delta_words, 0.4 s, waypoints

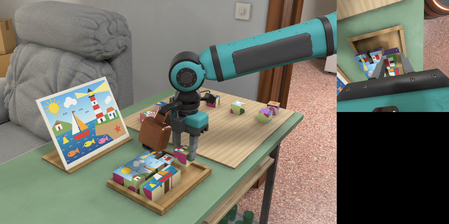R 48 487 805, 0 100 0, 79 0 -61, 39. Camera 577, 0 42 91, 100 -1 0

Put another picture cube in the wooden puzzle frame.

R down 42 close 5
